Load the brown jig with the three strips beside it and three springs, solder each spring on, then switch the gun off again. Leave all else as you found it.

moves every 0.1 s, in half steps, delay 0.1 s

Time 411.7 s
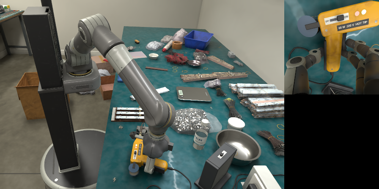C533 R518672385501600508535492593039t500470676i530545677m500533678r470595676e457553440

R497510499
R498502501
hold
hold
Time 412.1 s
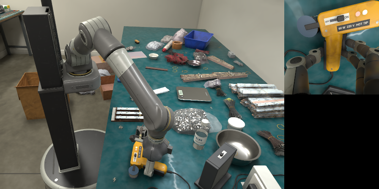C533 R518674385501600508536492593039t500470676i530544677m500533678r470595676e457554439

hold
hold
hold
hold
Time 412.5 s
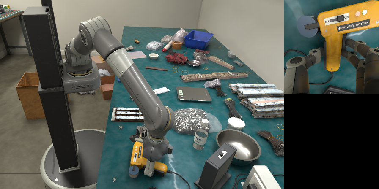C533 R518674385501600509536492593039t500470676i530544677m500533678r470595676e457554439

hold
hold
hold
hold
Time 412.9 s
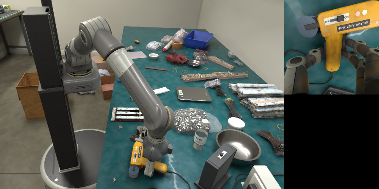C533 R518674385501600509536492593039t500470676i530544677m500533678r470595676e457554439

hold
hold
hold
hold
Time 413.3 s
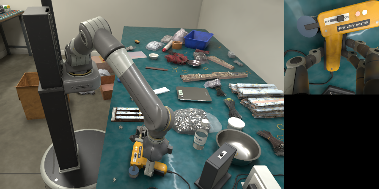C533 R518674385501600509536492593039t500470676i530544677m500533678r470595676e457554439

hold
hold
hold
hold
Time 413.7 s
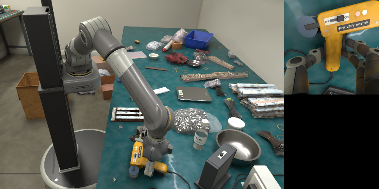C533 R518674385501600509536492593039t500470676i530544677m500533678r470595676e457554439

hold
hold
hold
hold
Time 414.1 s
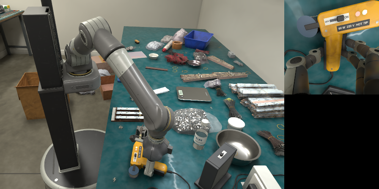C533 R518674385501600509536492593039t500470676i530544677m500533678r470595676e457554439

hold
hold
hold
hold
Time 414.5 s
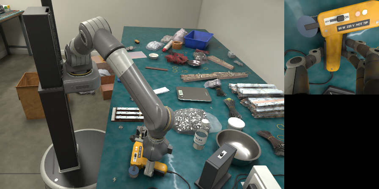C533 R518674385501600509536492593039t500470676i530544677m500533678r470595676e457554439

hold
hold
hold
hold
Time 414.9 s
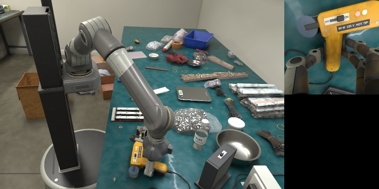C533 R518674385501600509536492593039t500470676i530544677m500533678r470595676e457554439

hold
hold
hold
hold
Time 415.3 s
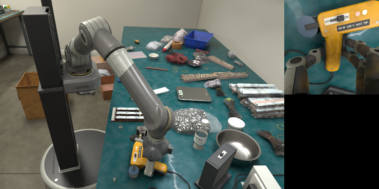C533 R518674385501600509536492593039t500470676i530544677m500533678r470595676e457554439

hold
hold
hold
hold
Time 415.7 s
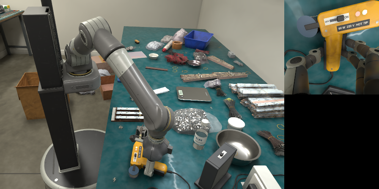C533 R518674385501600509536492593039t500470676i530544677m500533678r470595676e457554439

hold
hold
hold
hold
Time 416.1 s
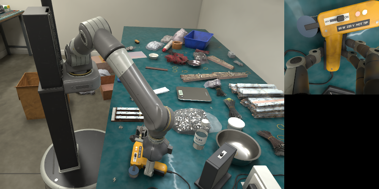C533 R518674385501600509536492593039t500470676i530544677m500533678r470595676e457554439

hold
hold
hold
hold
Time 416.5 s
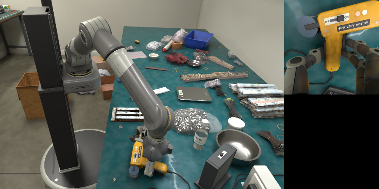C533 R518674385501600509536492593039t500470676i530544677m500533678r470595676e457554439

hold
hold
hold
hold
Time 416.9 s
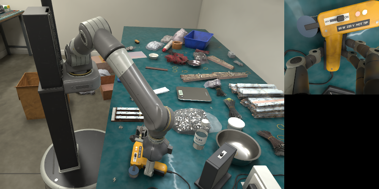C533 R518674385501600509536492593039t500470676i530544677m500533678r470595676e457554439

hold
hold
hold
hold
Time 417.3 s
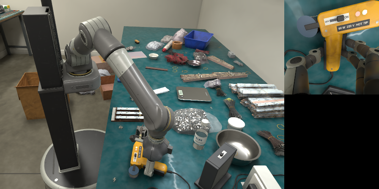C533 R518674385501600509536492593039t500470676i530544677m500533678r470595676e457554439

Rt500518495i500494500m500479494r500499500
Rt500513496i500498500m500483495r500499501
Rt500510498i500501501m500486496
Rt500508498i500501501m500488497
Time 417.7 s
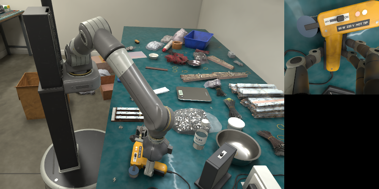C533 R518674385501600509536492593040t500470676i530547677m500533678r470595676e457554439

Rt500507498i500500501m500490497
Rt500506498i500499500m500491498
Rm500492498r500501499
Rt500505499r500503498
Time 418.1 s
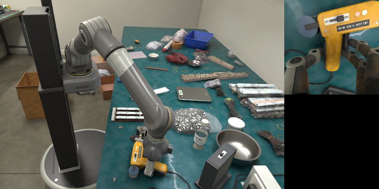C533 R518674385500600508535492593041t500469676i530551678m500533678r470594677e457554439

Rm500493499r500505497
Rt500505499i500497500r500507497
Rt500505499m500494499r500507497
Ri500498500r500506497
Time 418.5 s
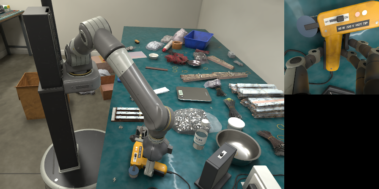C533 R518674385501600508535492593041t500468677i530552678m500533679r470600674e457554439

Rr500505497
Rt500504499r500504497
Rr500504498
hold
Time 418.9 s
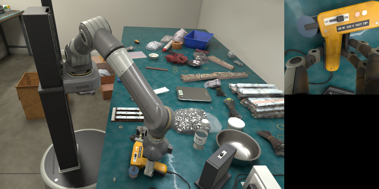C533 R518674385501600508535492593042t500468677i530553678m500533679r470606670e457554439

Rr500502499
Rr500501499
hold
Rt500507498i500495500m500492498r500502498
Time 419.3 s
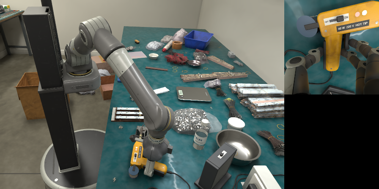C533 R518674385501600508535492593042t500468677i530553678m500533679r470609669e457554439

Rt500514496i500489499m500486496r500501500
Rt500522492i500483498m500480494r500497502
Rt500524492i500482498m500478494r500492505
Ri500486498m500477493r500493504
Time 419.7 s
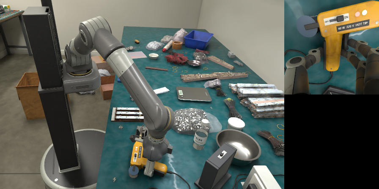C533 R518674385501600508536492593040t500470676i530547678m500532678r470608669e457554439

Rt500523492r500493504
Ri500490499m500476493r500494503
Rr500494503
hold
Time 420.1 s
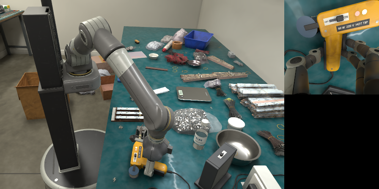C533 R518674385501600508536492593039t500470676i530545678m500533678r470600674e457554439

R500488500r500496502
R501464502500498500500
R500442509497496499500
R501432522493494499500
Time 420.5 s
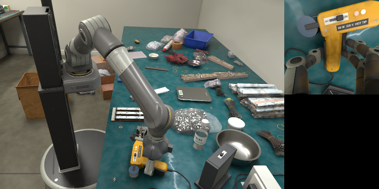C533 R518669385501600508535492594039t500470676i530545678m500533678r470596676e456550441

R502432540488494502500
R502436561480496504500
R503438576475496505500
R504438580472496504500
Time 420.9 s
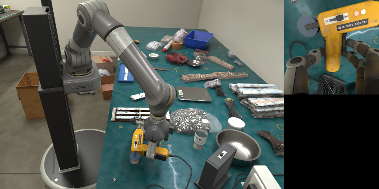C533 R518655396500600495531505595039t500470676i530545678m500533678r470595676e454533457

R502442581472496504500
R502448586472496504500
R503454588472496504500
R505460591473496506500
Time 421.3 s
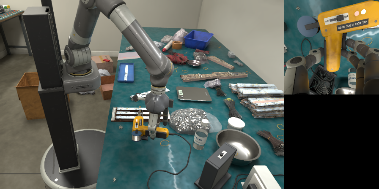C533 R519644413499596473528526593039t500470676i530545678m500533678r470595676e451520479

R505466591473496506500
R503468592473496506500
R503474583477498504500
R502494556483498503500
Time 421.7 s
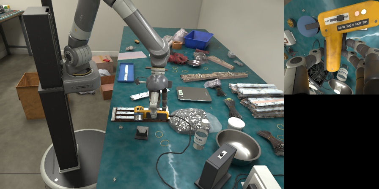C533 R520636433498589454524545586039t500471676i530545678m500533678r470595676e448514495

R501510531492498502500
hold
hold
R501498502501500502500
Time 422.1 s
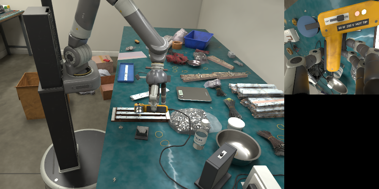C533 R520637439498586449523550583039t500471676i530545678m500533679r470595676e449514497

hold
hold
hold
hold
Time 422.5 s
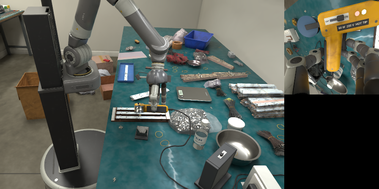C533 R520637439498586449523550584039t500471676i530545678m500533679r470595676e449514497

hold
hold
hold
hold
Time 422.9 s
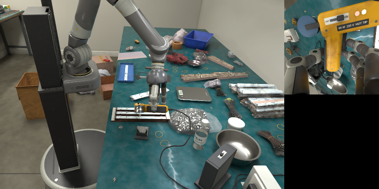C533 R520637439498586449523550584039t500471676i530545678m500533679r470595676e449514496

hold
hold
hold
hold
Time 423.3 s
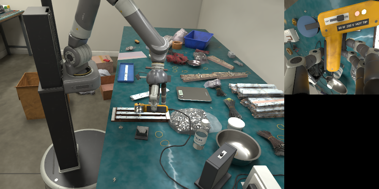C533 R520637439498586449523550584039t500471676i530545678m500533679r470595676e449514496

hold
hold
hold
hold
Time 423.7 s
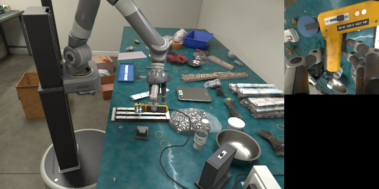C533 R520637439498586449523550584039t500471676i530545678m500533679r470595676e449514496

hold
hold
hold
hold
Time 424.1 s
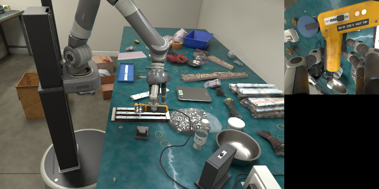C533 R520637439498586449523550584039t500471676i530545678m500533679r470595676e449514496

hold
hold
hold
hold
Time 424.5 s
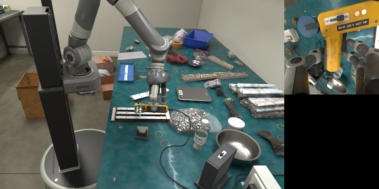C533 R520637439498586449523550584039t500471676i530545678m500533679r470595676e449514496

hold
hold
hold
hold
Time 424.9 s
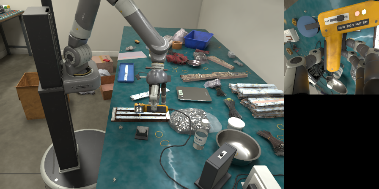C533 R520637439498586449523550584039t500471676i530545678m500533679r470595676e449514496

hold
hold
hold
hold
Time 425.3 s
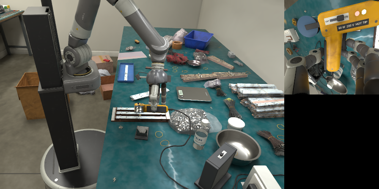C533 R520637439498586449523550584039t500471676i530545678m500533679r470595676e449514496

hold
hold
hold
hold
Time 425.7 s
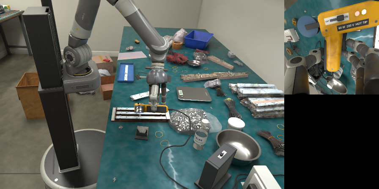C533 R520637439498586449523550584039t500471676i530545678m500533679r470595676e449514496

hold
hold
hold
hold
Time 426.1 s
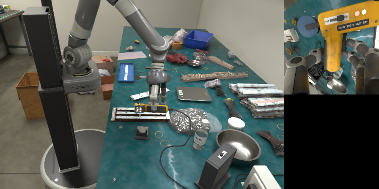C533 R520637439498586449523550584039t500471676i530545678m500533679r470595676e449514496

hold
hold
hold
hold
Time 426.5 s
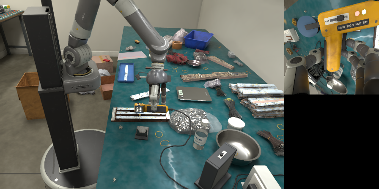C533 R520637439498586449523550584039t500471676i530545678m500533679r470595676e449514496

hold
hold
hold
hold
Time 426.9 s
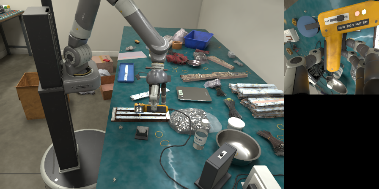C533 R520637439498586449523550584039t500471676i530545678m500533679r470595676e449514496

hold
hold
hold
hold
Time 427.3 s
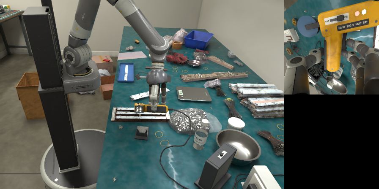C533 R520637439498586449523550584039t500471676i530545678m500533679r470595676e449514496

hold
hold
hold
hold
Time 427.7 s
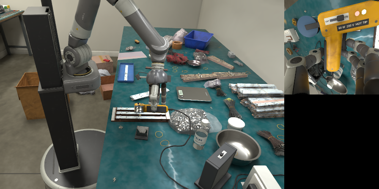C533 R520637439498586449523550584039t500471676i530545678m500533679r470595676e449514496

hold
hold
hold
hold
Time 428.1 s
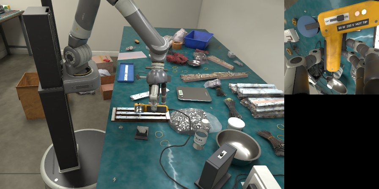C533 R520637439498586449523550584039t500471676i530545678m500533679r470595676e449514496

hold
hold
hold
hold
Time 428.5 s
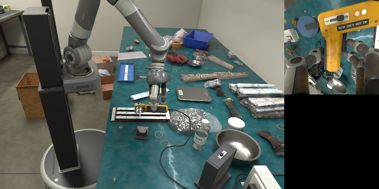C533 R520637439498586449523550584039t500471676i530545678m500533679r470595676e449514496

hold
hold
hold
hold
